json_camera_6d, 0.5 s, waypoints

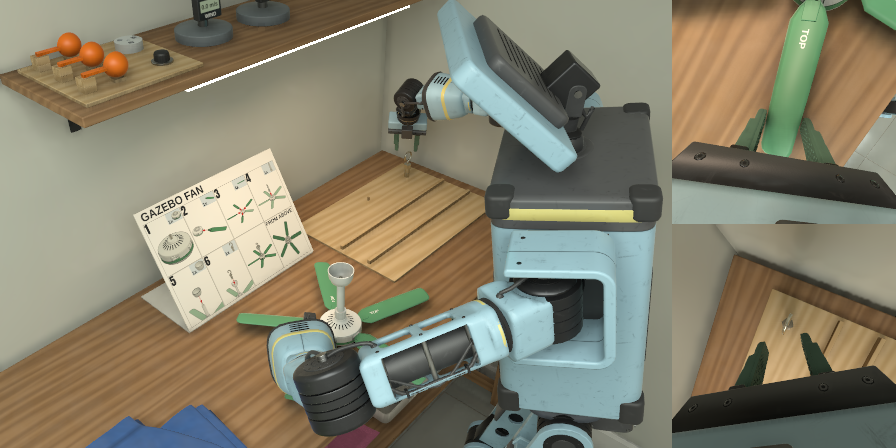R 214 -237 2053, 4 60 80, 99 7 -10, 46. L -69 334 1405, -1 58 81, 91 34 -23, 48. Base. Camera 1098, 0 -82 -57
{"right": {"position": [0.214, -0.237, 2.053], "rotation": [0.114, -0.800, 0.589, 0.993, 0.068, -0.099], "gripper": 0.046}, "left": {"position": [-0.069, 0.334, 1.405], "rotation": [0.409, -0.741, 0.532, 0.912, 0.336, -0.234], "gripper": 0.048}, "base": [0.000, 0.000, 0.000]}

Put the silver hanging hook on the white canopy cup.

{"right": {"position": [0.221, -0.248, 2.074], "rotation": [0.179, -0.801, 0.572, 0.981, 0.103, -0.162], "gripper": 0.046}, "left": {"position": [-0.069, 0.334, 1.405], "rotation": [0.399, -0.744, 0.535, 0.917, 0.326, -0.231], "gripper": 0.048}, "base": [0.000, 0.000, 0.000]}
